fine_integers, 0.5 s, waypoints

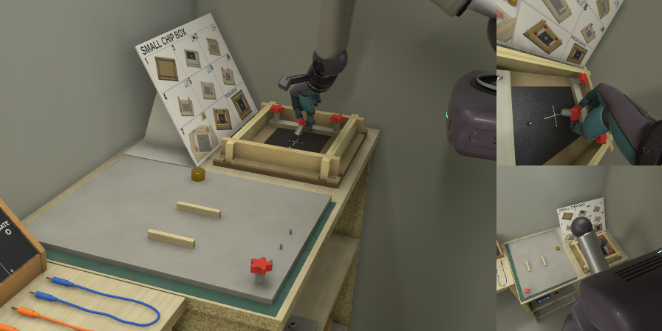R 495 -271 64, -10 -20 -98, 71 -70 7, 11, tips 15 29 124, 15 65 125, 6 45 62, -10 43 55, -22 42 50. Base. Camera 134 1230 630, 29 -86 -41, -94 -34 4
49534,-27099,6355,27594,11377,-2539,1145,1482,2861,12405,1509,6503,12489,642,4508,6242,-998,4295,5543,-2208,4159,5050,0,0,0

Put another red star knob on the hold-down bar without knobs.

48426,-26189,5376,27637,10841,-2810,0,1580,3655,12207,1609,5760,12294,639,4478,6276,-1020,4239,5590,-2176,4158,5043,-11,3,1
